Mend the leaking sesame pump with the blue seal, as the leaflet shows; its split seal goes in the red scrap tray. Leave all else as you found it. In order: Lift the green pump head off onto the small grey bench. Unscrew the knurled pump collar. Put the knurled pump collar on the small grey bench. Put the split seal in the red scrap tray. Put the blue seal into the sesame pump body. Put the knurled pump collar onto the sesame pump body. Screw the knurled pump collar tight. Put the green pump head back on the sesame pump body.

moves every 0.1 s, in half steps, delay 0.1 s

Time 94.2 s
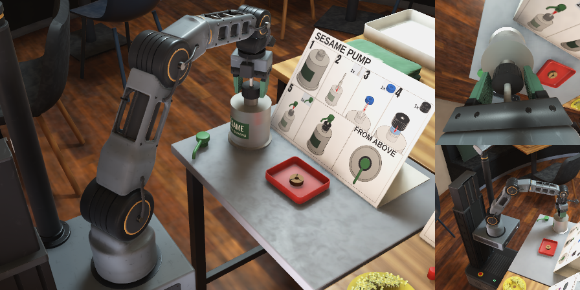C537 R520682553501600500595499468058e471619484

R500498500498408499500
R500498500497394501500
R500498500497388501500
R500500500500388500500
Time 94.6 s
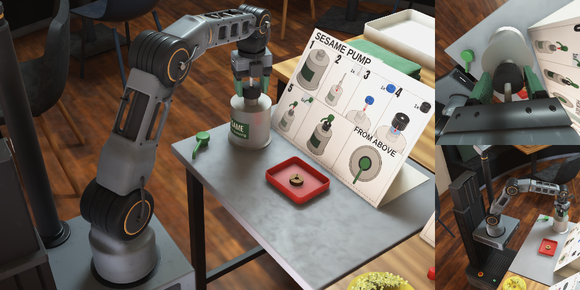C537 R520681553500600499594500535058e471619484

R500500500500388500500
R500500500498388499500
R500500500498388499500
R500500500498388499500
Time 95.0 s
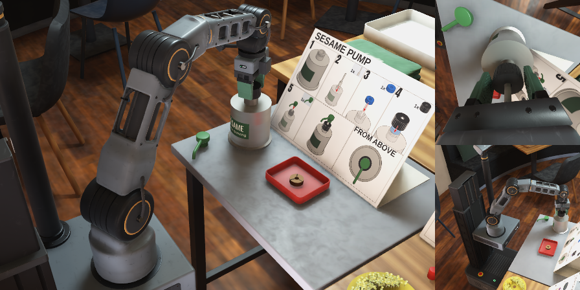C537 R520681553500600500539500592058e471619484

R500500500498388499500
R500500500498388499500
R500500500497388501500
R501500498497388501500
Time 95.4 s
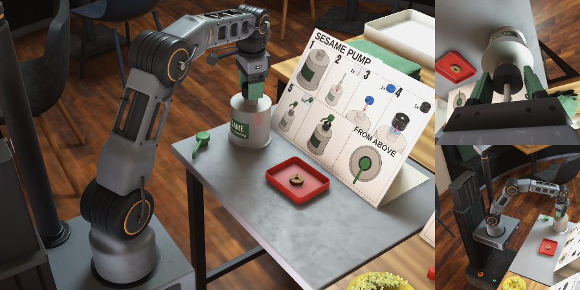C537 R520681553501600500461501592058e471619484

R500500500500388500500
R500500500500388500500
R500500500498386499500
R500500500498386499500
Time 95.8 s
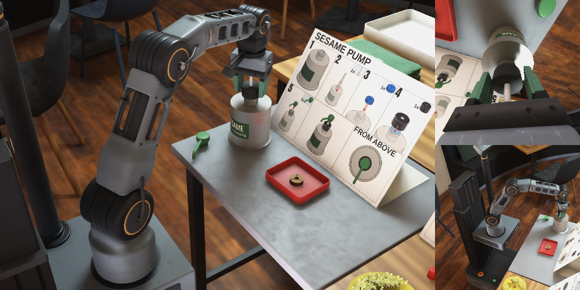C537 R520681553500600500406500535058e471619484

R500500500498388499500
R500500500498388499500
R500500500498388499500
R500500500500398500500
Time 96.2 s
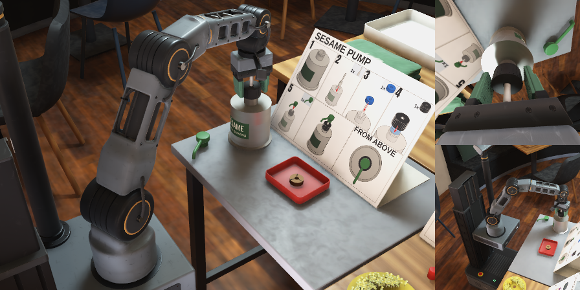C537 R520681553500600500410500456058e471619484

R500500500500416500500
R500500500498442499500
R500500500498472499500
hold
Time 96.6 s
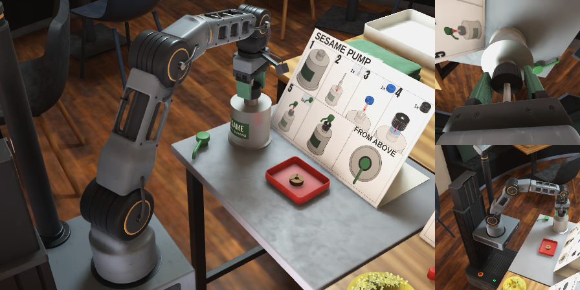C537 R520681553501600500445500416058e471619484

hold
R500500500500502500460
R500500500500500500460
R500500500500500500460
hold
R500500500500500500460
